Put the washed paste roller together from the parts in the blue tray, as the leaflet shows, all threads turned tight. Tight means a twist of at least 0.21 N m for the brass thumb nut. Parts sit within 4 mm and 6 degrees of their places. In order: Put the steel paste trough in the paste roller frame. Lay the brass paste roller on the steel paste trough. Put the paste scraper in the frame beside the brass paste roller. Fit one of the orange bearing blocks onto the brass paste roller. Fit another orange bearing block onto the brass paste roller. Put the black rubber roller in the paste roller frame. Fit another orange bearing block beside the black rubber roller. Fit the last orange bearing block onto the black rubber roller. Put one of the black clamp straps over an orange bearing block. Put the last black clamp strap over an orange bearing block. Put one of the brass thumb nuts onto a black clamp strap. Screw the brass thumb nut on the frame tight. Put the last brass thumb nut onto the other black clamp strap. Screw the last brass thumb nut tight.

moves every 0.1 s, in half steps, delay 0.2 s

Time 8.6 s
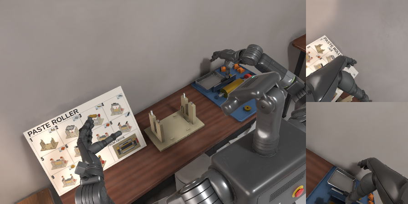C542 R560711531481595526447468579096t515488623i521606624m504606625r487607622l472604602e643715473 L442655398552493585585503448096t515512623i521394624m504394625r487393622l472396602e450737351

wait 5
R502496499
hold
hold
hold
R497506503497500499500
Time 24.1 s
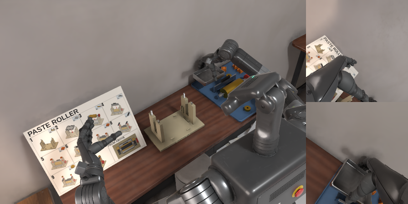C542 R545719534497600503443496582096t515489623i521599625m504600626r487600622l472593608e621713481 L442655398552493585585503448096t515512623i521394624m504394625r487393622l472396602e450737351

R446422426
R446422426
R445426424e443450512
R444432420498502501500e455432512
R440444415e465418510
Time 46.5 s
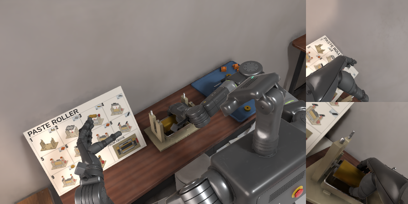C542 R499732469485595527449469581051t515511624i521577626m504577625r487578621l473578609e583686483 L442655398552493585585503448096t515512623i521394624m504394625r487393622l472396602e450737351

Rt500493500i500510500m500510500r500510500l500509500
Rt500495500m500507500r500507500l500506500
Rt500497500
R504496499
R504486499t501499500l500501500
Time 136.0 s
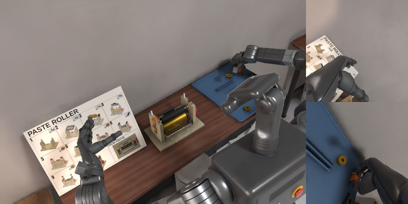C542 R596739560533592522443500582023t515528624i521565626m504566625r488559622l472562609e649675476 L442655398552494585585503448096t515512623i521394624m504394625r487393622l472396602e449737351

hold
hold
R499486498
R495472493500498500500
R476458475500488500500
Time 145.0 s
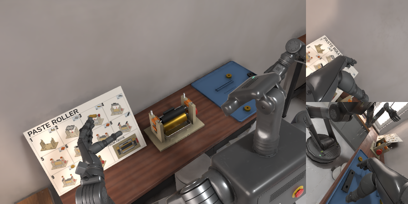C542 R618729504491599511421499438095t515491624i521601626m504602625r487603621l472602604e677685451 L443655398552493585585503448096t515512623i521394624m504394625r487393622l472396602e449737351

hold
hold
R497498499
R496498499
hold
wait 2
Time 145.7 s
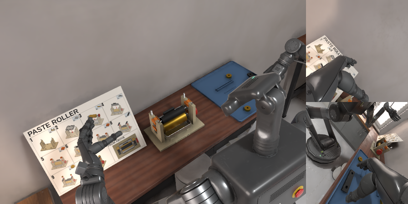C542 R617729504491599511421500438095t515491624i521601626m504602625r487603621l472602604e676685451 L443655398552493585585503448096t515512623i521394624m504394625r487393622l472396602e449737351

R497510499
R496524499
R496540499
R496546499
R497540499
R500528500
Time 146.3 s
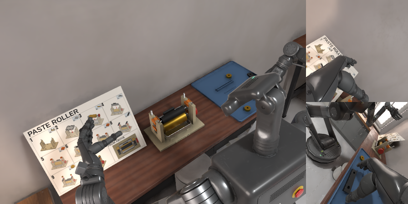C542 R617736504491599510421500438095t515491624i521601626m504602625r487603621l472602604e676685452 L443655398552493585585503448096t515512623i521394624m504394625r487393622l472396602e449737351

R500514500
hold
hold
Rt500505501i500501500m500498500r500497500l500499501
Rt500507501i500498500m500496500r500495500l500497501
Rm500495500r500495500l500496502
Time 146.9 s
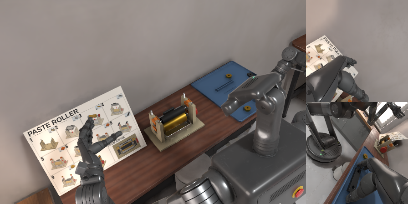C542 R617740504491599510421499438095t515492624i521601626m504602625r487603621l472602604e676685452 L443655398552493585585503448096t515512623i521394624m504394625r487393622l472396602e449737351

Rt500504500i500496500m500495500r500495500l500495502
Ri500497500m500495500r500494500l500495502
Rt500503500i500497500m500495500r500495500l500495502
Rt499498500i500497500m500501500r500495500l500494501
Ri500497500m500501500r500495500
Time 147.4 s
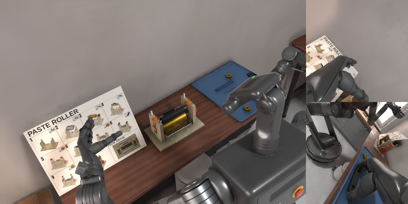C542 R617740504491599510421499438083t516499625i521596626m504596625r488594621l473591609e676685452 L443655398552493585585503448096t515512623i521394624m504394625r487393622l472396602e449737351

Ri500497500r500495500
Rt500504500i500501500m500498500r500501500l499508498
Rt500510501i500499500m500497500
Ri500498501
Ri500495501m500497500
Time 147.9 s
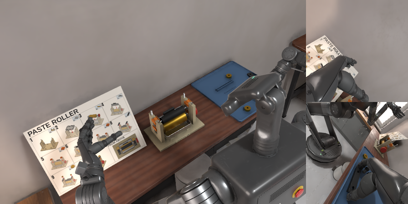C542 R617740504491599511421500438083t515497625i521594626m504596625r488588621l474584610e676685452 L443655398552493585585503448096t515512623i521394624m504394625r487393622l472396602e449737351

Rm500496500r500499500
hold
hold
R497486499
R490472497500502500500
R464458489500512500500
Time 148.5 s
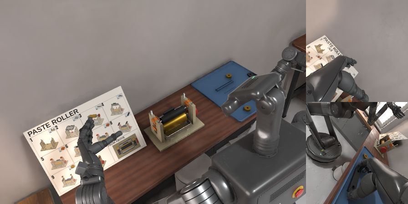C542 R617740504491599510421499438080t515499625i521595626m504595625r488590621l473591609e676685452 L443655398552493585585503448096t515512623i521394624m504394625r487393622l472396602e449737351

R436454476500522500500
R408450467500532500500
R396450463500536500500
R389450463498536501500
R389450461499538503500
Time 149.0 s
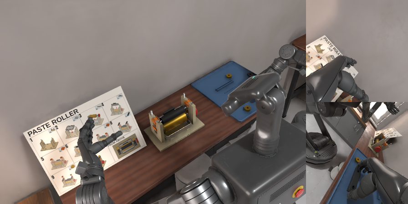C542 R606731500493599512414500449080t515499625i521595626m504595625r488590621l473591609e677685451 L443655398552494585585503448096t515512623i521394624m504394625r487393622l472396602e449737351

R389450461499538503500
R390448460501538502500
R389448461498538501500e457474551
R389450463498538501500e448466557
R389450461499538503500e433458562
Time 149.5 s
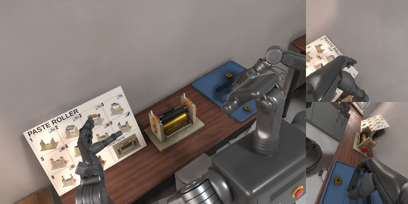C542 R577718490497599513402500480080t515499625i521595626m504595625r488590621l473591609e669682460 L442655398552493585585503448096t515512623i521394624m504394625r487393622l472396602e450737351

R390452460499538503500e420456560
R390448460499540503500e407446561
R391448462498540501500e393438557
R389448461501540502500e381428548
R389452461501538502500
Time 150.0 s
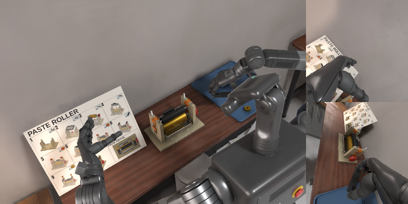C542 R551707480500599513401499512080t515499625i521595626m504595625r488590621l473591609e649669475 L442655398552493585585503448096t515512623i521394624m504394625r487393622l472396602e449737351

R389456461501538502500
R388462459498540501500
R386470460499540503500e353434497
R385478458499542503500e350442485
R383488459501542502500e345448470
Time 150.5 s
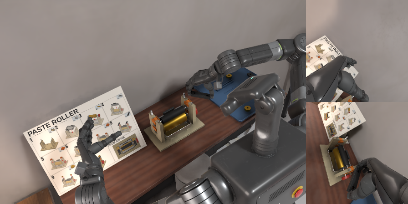C542 R524696471504599511410499543080t515499625i521595626m504595625r488590621l473591609e616653480 L442655398552493585585503448096t515512623i521394624m504394625r487393622l472396602e449737351

R385498458500542500500e348462460
R383504459501542502500e348474448
R386510460499540503500e356490441
R393512462501538502500e365506437
R405510466501534502500e380524443
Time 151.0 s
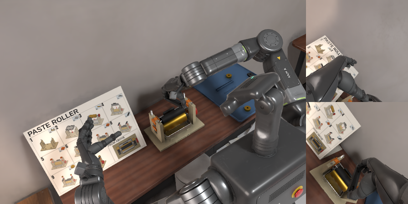C542 R495695461507599509430499572080t515499625i521595626m504595625r488590621l473591609e579644470 L442655398552493585585503448096t515512623i521394624m504394625r487393622l472396602e449737351

R434514475501524502500e414532460
R465516485501512502500
R490512497501504502500
hold
hold
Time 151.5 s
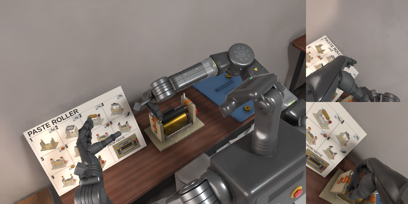C542 R477699454509599507447499585080t515499625i521595626m504595625r488590621l473591609e561649461 L442655398552493585585503448096t515512623i521394624m504394625r487393622l472396602e449737351

hold
R501498497
R501498497501500497500
R502500499502502495500
R503504501502502493500
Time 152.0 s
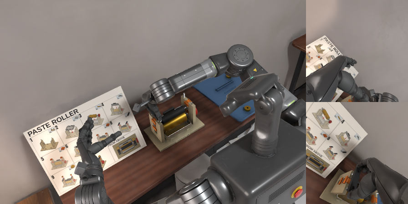C542 R477700454508599507447498585080t515499625i521595626m504595625r488590621l473591609e560649461 L442655398552493585585503448096t515512623i521394624m504394625r487393622l472396602e449737351

R503508501502500493500e486514496
R502512499501500496500e490518501
R502514499e491522505
R504510499e493518505
hold
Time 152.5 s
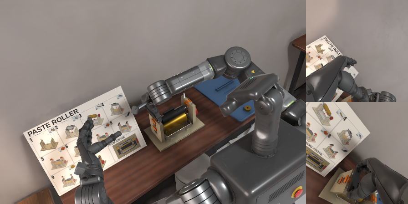C542 R477701455513599508447500585080t515499625i521595626m504595625r488590621l473591609e558651460 L442655398552493585585503448096t515512623i521394624m504394625r487393622l472396602e449737351

hold
hold
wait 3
R504498501
R506498500
hold
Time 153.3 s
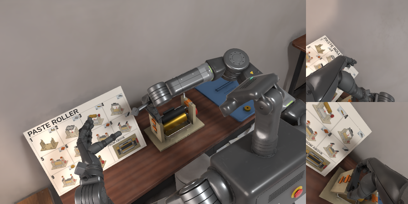C542 R477703455513599508447500585080t515499625i521595626m504595625r488590621l473591609e558654461 L442655398552493585585503448096t515512623i521394624m504394625r487393622l472396602e449737351

hold
hold
R504502499
R502508499
R502516499499500498500
R502518499
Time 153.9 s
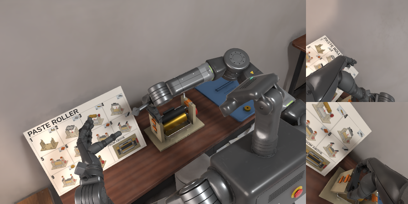C542 R478703455513599508447500585080t515499625i521595626m504595625r488590621l473591609e558654461 L442655398552493585585503448096t515512623i521394624m504394625r487393622l472396602e449737351

R504516499
R504512499
R504506499
hold
R502500499
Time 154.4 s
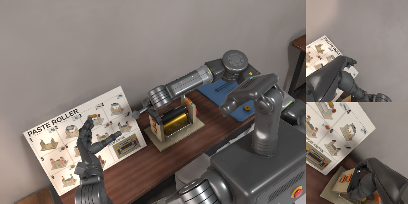C542 R478708455514599508448501585080t515499625i521595626m504595625r488590621l473591609e558656462 L442655398552493585585503448096t515512623i521394624m504394625r487393622l472396602e449737351

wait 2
Rt500503500i500498500m500499500l500501500
Rt500501500i501500500m500501500l500501500
Rt500499500i500501500r500501500
Rt500499500i500502500m500502500r500502500l500501500
Rt500498500i500502500m500502500r500503500l500503499
Rm500502500
Rt500498500m500503500r500504500l500504499
